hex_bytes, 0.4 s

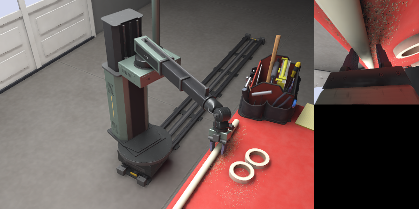R 286 1208 1155, -7 93 -36, 83 -15 -53, 48. Base. Camera 1233, -1 62 78, 100 1 0

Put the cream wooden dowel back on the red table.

C448006697AF7FB8217D8800800800
